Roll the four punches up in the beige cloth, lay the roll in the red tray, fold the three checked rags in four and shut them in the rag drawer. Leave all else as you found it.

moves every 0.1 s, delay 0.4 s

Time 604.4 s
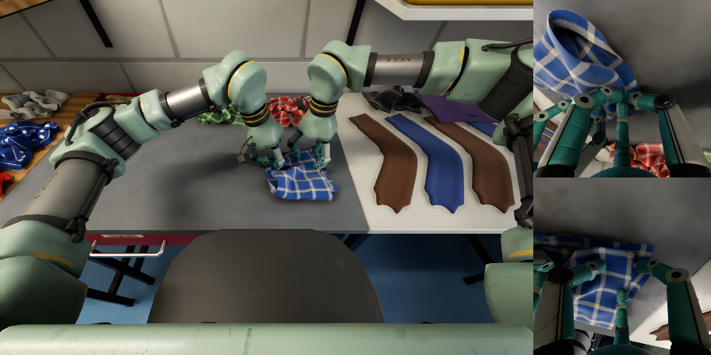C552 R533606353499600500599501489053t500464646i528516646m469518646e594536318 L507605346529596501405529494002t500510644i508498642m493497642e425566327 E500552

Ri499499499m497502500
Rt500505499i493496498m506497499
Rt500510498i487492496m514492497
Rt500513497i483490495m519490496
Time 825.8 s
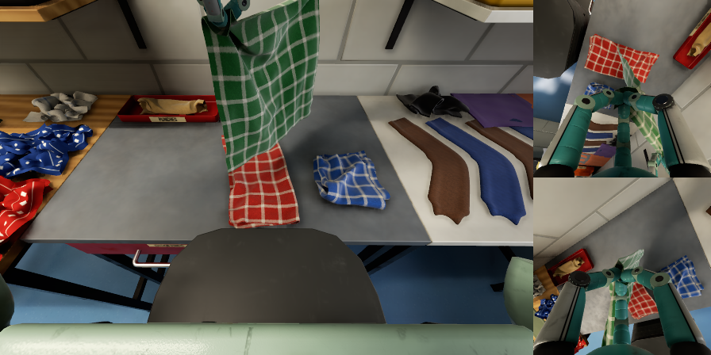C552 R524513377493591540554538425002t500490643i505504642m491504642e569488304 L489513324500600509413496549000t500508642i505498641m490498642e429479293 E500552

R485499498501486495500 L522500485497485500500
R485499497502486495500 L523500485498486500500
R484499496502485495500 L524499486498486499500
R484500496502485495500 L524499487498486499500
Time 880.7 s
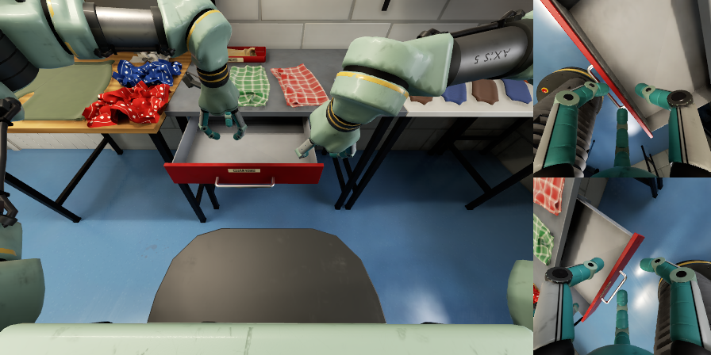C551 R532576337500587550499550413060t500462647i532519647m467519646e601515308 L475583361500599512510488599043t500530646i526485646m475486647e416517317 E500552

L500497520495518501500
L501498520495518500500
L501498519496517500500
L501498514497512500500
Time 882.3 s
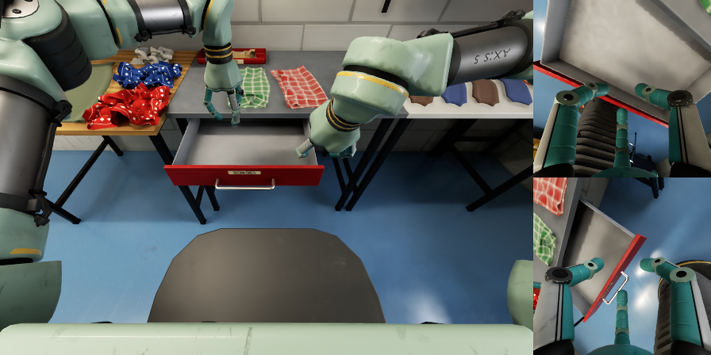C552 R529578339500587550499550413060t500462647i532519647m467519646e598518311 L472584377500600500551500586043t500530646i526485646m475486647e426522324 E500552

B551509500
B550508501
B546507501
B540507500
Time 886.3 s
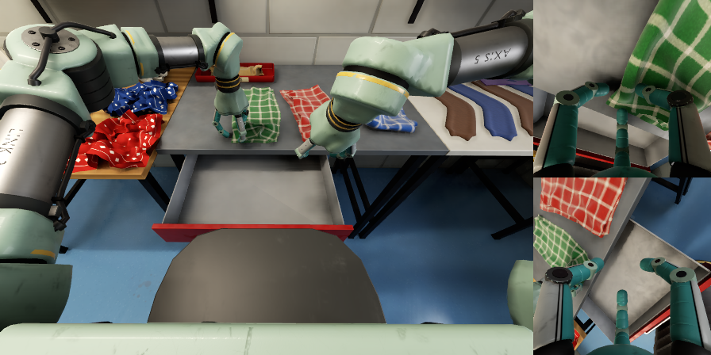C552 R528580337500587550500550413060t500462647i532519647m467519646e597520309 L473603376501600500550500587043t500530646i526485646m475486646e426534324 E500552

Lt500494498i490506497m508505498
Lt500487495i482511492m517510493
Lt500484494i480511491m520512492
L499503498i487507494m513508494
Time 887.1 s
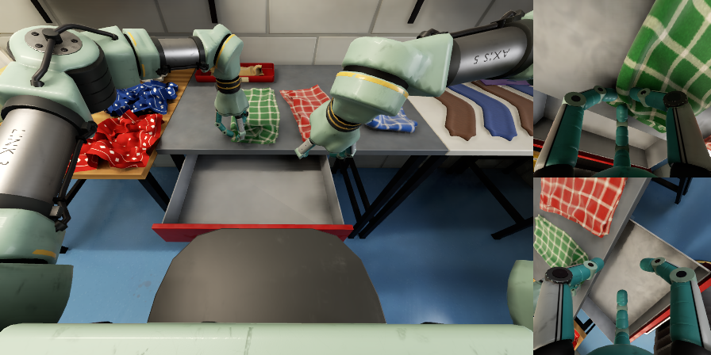C552 R528580337500587550500550413060t500462647i532519647m467519646e597520309 L473605376500600500550500586009t500516642i509495640m490494640e426534324 E500552

L499504499500500500500m496497503
Lt500504503i503498502m496498503
L500505498t500505503i504498502m495497503
Lt500507504i507496503m492495504
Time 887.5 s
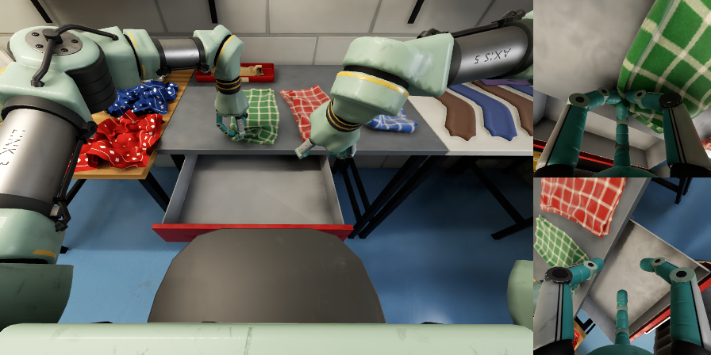C552 R528580337500587550500550413060t500462647i532519647m467519646e597520309 L473604376500600500550500586010t500515643i510494642m489494642e426534324 E500552

Lt500509503i508495503m491495504
L499505498t500510503i509495503m490494504
L499505499t500511503i509495503m489494504
L499504499t500511503i510494503
Lt500510504i507496502m491495503
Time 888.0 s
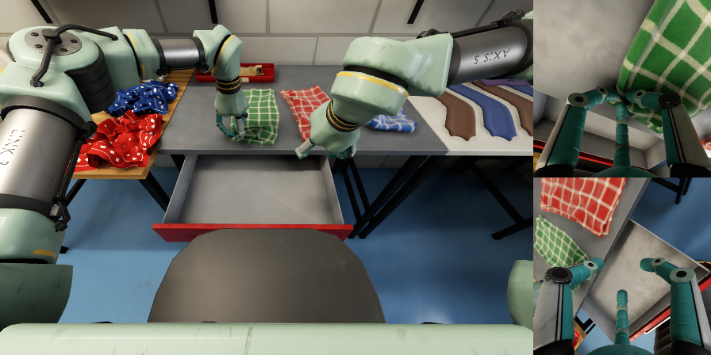C552 R528580337500587550500550413060t500462647i532519647m467519646e597520309 L473604376500600501550499586014t500515644i514492644m488493643e426534324 E500552

Lt500506503i504498502m494497503
Lt500496499i491505497m507504498
Lt500487495i480511490m518510491
Lt500481490i473516483m525514484
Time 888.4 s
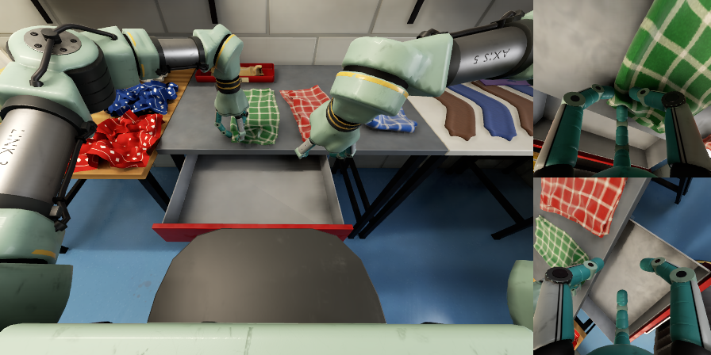C552 R528580337500587550500550413060t500462647i532519647m467519646e597520309 L473604376500600500550499586028t500522645i520489646m482490645e426534324 E500552

L499503498t500483492i478513486m522512486
Lt500489495i484509490m515509491
L499502498t500491497i487507493m512507494
L499503498t500492497i488506494m511506494
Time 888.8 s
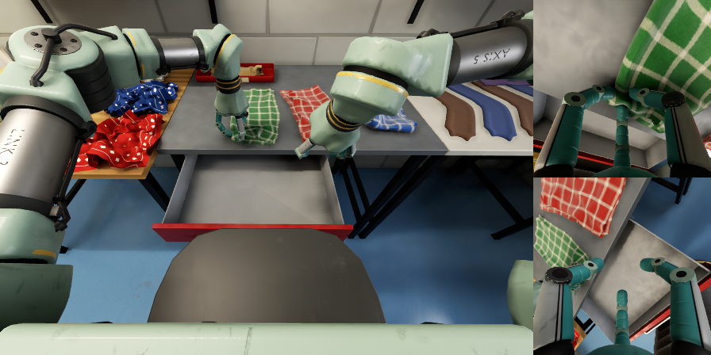C552 R528580338500587550500550413060t500462647i532519647m467519646e597520309 L473604376500600500550500586009t500514642i510494642m490495641e426535324 E500552

L499504498t500494498i491505495m509505496
Lt500496500i494503498m505503498
L499505498t500496499i493504497m506504497
Lt500493497i489506494m509506494
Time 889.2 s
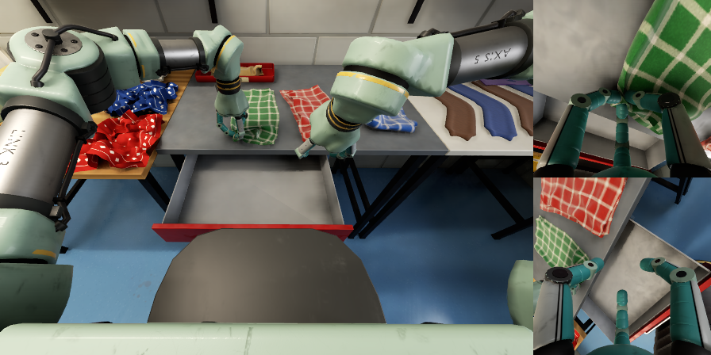C552 R528580337500587550500550413060t500462647i532519647m467519646e597520309 L473604376500600501550499586006t500513643i509495643m492495642e426534324 E500552

L499505498t500490496i486508492m513508493
Lt500486492i481511486m518511487
Lt500483491i477513483m522513484
Lt500481489i475514480m524514481
Lt500480489
Lm524514480
hold
Li475514480
Lt500481488
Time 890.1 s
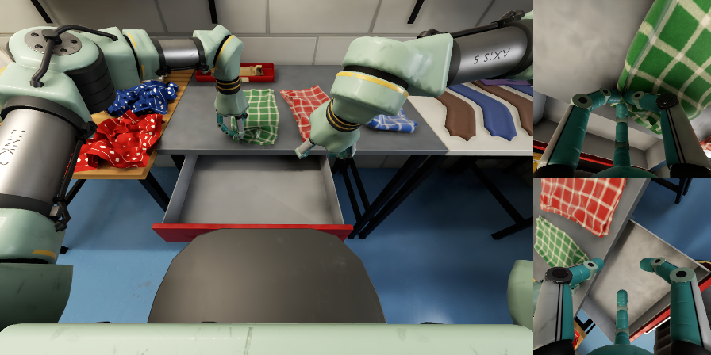C552 R528580337500587550500550413060t500462647i532519647m467519646e597520309 L473604376500600501550499586004t500512643i508496642m492495642e426534324 E500552

L499504497
hold
hold
L499505498
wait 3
R494505500502500500500i501500500 L499500497
R488511500503500500500 L499497496
R483516500504500500500 L498495495
R482517500505500500500t500499500i501501500m499500501 L498494495
R481516500505500500500 L498494495499499500500
R482516500505500500500 L499495494
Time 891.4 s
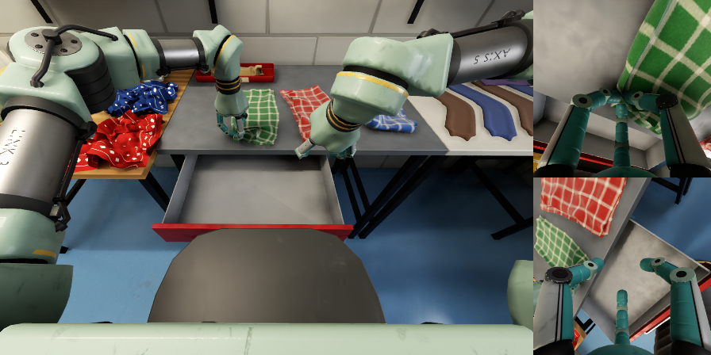C552 R527581338500586551500551414060t500462647i533519647m467519646e595521310 L473604376500600500550500586004t500511643i508496642m492495642e426534324 E500552

R481516501505500500500 L498496494
R481516501504500500500i501500500m500501500 L498498493
R480516501504500500500 L497498492
R480515501504500500500 L497498491
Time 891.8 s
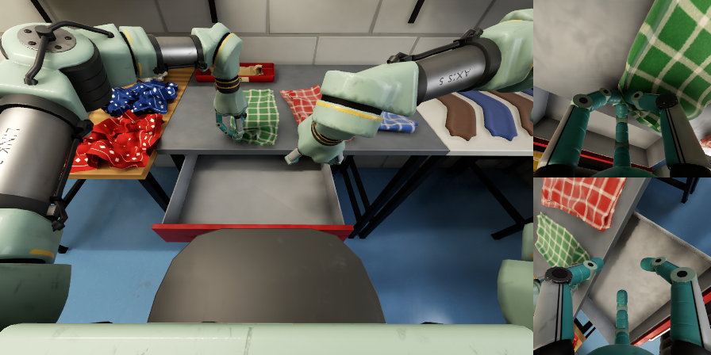C552 R521587338500584555500555416062t500461647i533520647m466519647e588523315 L472603374500600500550500587004t500511643i508496642m492495642e425533323 E500552

R480515501504500500500 L497498491500500499500
R480515501504500500500t500499500m499500500 L497498490
R480515501504500500500 L496499490500500498500
R480515501 L496499489
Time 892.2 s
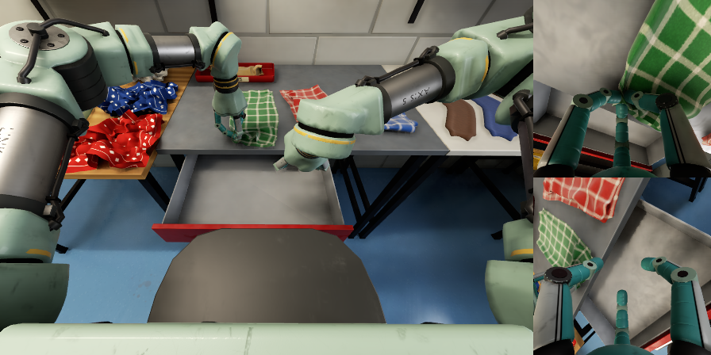C552 R515592338500581559500559419062t500461647i534520647m466520647e579526319 L472603373500600499550501587004t500512643i508496642m492495642e423532322 E500552

R480514501503500500500e472504507 L496499488500500498500
R480514501503500500500t500499500i501501500e470500505 L496498487500500498500
R480513501504500500500e469498504 L496498486500500498500
R479513501e469499503 L495498486500500497500
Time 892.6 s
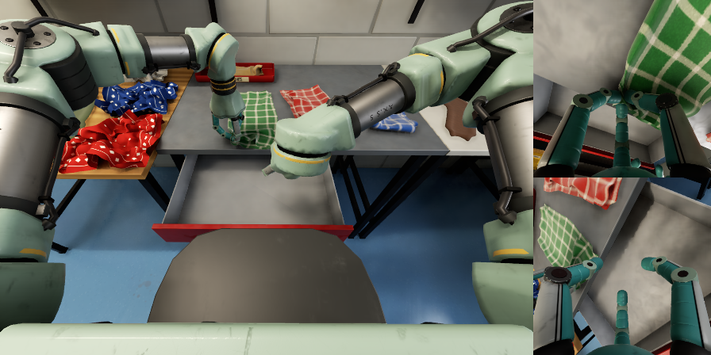C552 R508597339500578562500562422063t500460647i534520647m466520647e570529322 L471602370501600499550500587004t500512643i508496642m492495642e419532321 E500552

R479512502503500500500e471500503 L495498485
R480512502e472503502 L495499486500500497500
R486508501502500500500 L497499489
hold
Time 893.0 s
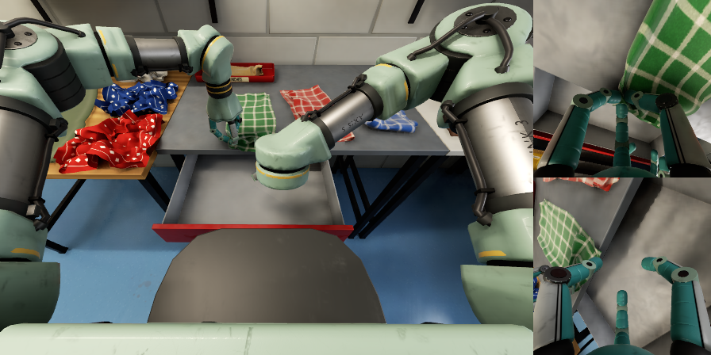C552 R502602340501576565500565424064t500460647i535520647m465520647e560528324 L469602366504600499550499587004t500512643i508496642m492495642e414532320 E500552

hold
R500499499
hold
hold
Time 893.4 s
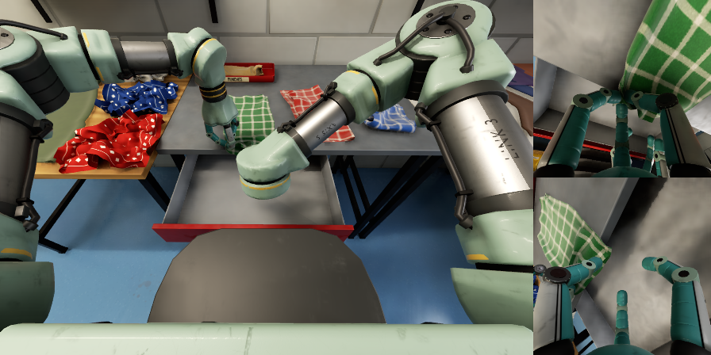C552 R496606341501575567500567425065t500460647i535520647m465520647e552528324 L468602362507600499550497587004t500512643i508496642m492495642e410532318 E500552

hold
R497495500500505505500t500499500i501501500m498501500e499497499
R493491501501509510500t500498500i502501500e497494498
R490488502501513513500e497495499
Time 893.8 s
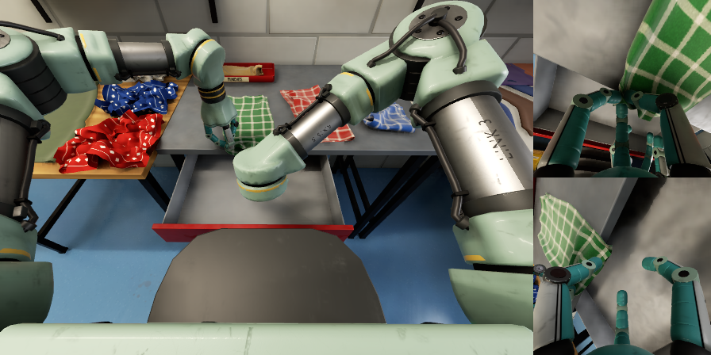C552 R495606341501574567500567426065t500460647i535520647m465520647e552528324 L468602362507600499550497587004t500512643i508496642m492495642e410532318 E500552

R490488503501515514500t500498500m498501500e496496499
R492489504501515514500e498500500
R493491505501515514500i502501500e499499500
R494493506501515514500e500498500
R495494506501515514500t500498500m499501500e498496499
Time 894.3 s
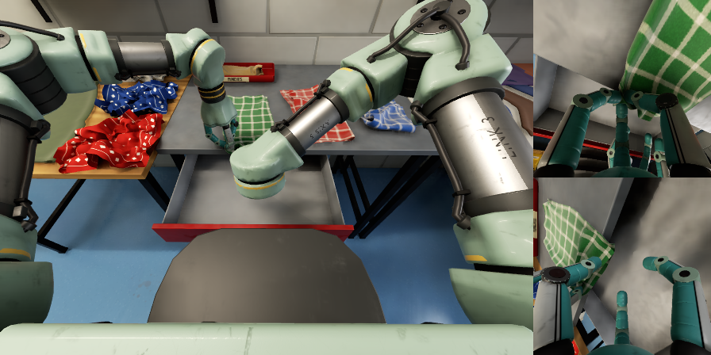C552 R493604341500574567486567427068t500458647i536521647m464521647e550526324 L468602362507600499550497587004t500512643i508496642m492495642e410532318 E500552

R497495507501515514500e501500500
R498496507501515514500m498501500e505504502
R499497508500515514500i501500500e505505502
R500498509500514514500e505503501
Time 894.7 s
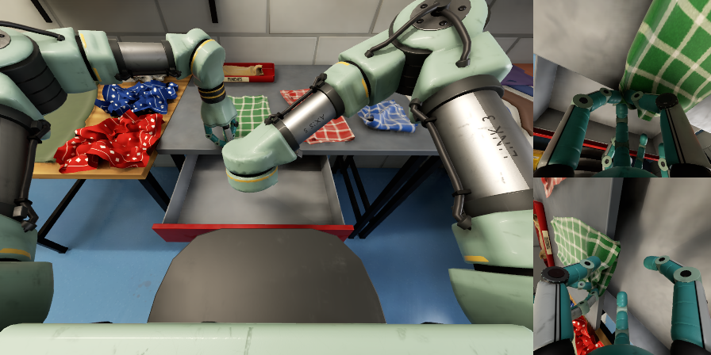C552 R491602344500573568463563432070t500457647i538522647m463521647e549525323 L468602362507600499550497587004t500512643i508496642m492495642e410532318 E500552

R501500509500514514500e507506502
R503502510501514514500e509510503
R505504512500515514500
R506506514500515514500
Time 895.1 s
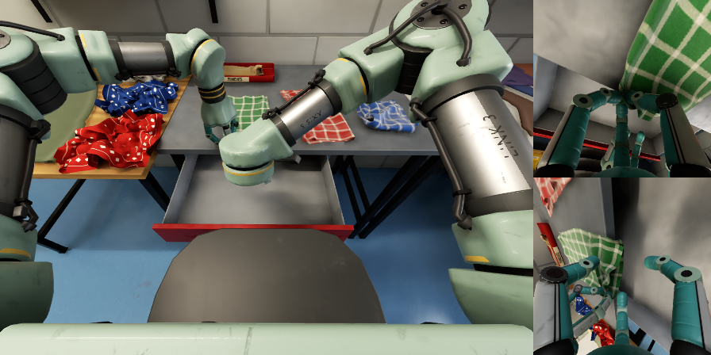C552 R490601346500573568443556440073t500455647i538522647m461522647e550526324 L468602362507600499550497587003t500512643i508496642m492495642e410532318 E500552

R508507515500515514500
R508508515501514513500 Lt500482490i478512483m522513483
R507506511501510509500 Lt500488494i484509490m516510490
R504503506500506505500 Lt500494497i491505495m509506495
